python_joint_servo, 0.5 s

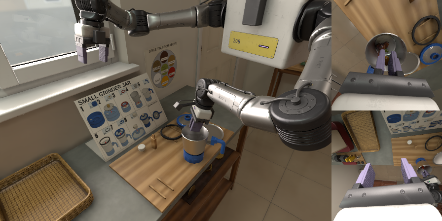R joints 82 32 -64 82 -108 101 117, 642 -210 460, 21 1 -98, -94 -29 -20, 66. L joints 68 22 -106 120 46 -77 -102, 357 7 177, 21 -12 -97, -48 -88 0, 13. Torso joints 594. Base. Camera 776 465 645, -44 -72 -53, -84 54 -3
right.servo_j([1.438, 0.565, -1.121, 1.425, -1.893, 1.771, 2.041])
right.gripper.move(0.066)
left.servo_j([1.194, 0.376, -1.846, 2.100, 0.808, -1.352, -1.774])
left.gripper.move(0.013)
torso.move(0.594)
base.move(0.000, 0.000, 0.000)

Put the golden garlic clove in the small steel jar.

right.gripper.move(0.065)
left.servo_j([1.127, 0.363, -1.892, 2.013, 0.729, -1.287, -1.788])
left.gripper.move(0.009)
